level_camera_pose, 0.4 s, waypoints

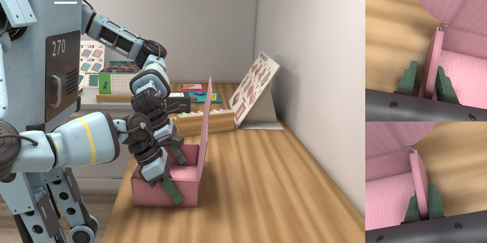R -8 466 812, 52 85 -3, -5 0 -100, 9. L 1 464 1054, 52 85 -2, -5 1 -100, 30. Base. Camera 494, 0 31 95, 100 -1 0
R498616453552585497495500400009 L500616514552585498495501400030 B500500500

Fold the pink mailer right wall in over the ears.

R498617453552585497495499400000 L500611514553585498495501400030
